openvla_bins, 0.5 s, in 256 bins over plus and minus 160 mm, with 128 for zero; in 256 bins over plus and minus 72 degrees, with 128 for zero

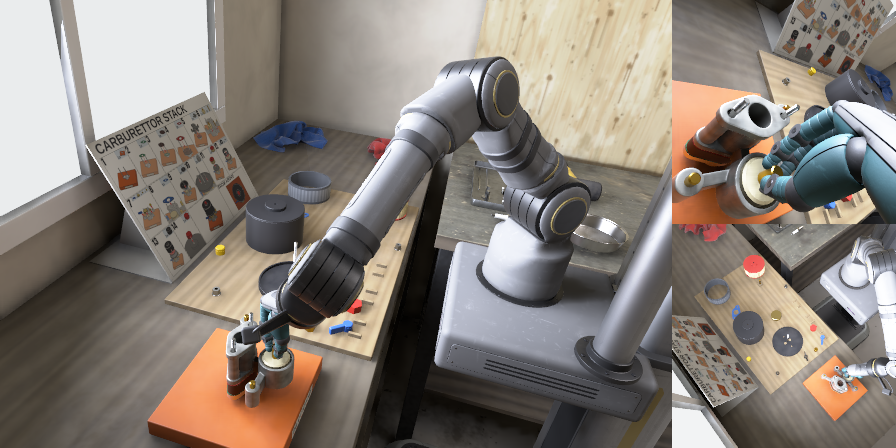R -83 168 669, -9 87 49, -41 -48 77, 4, tips 12 30 104, 20 46 105, 5 47 105. Base. Camera 1430, 9 -87 -49

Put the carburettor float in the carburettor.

127 130 130 128 129 128 0 128 128 128 128 128 128 128 128 128 128 128 128
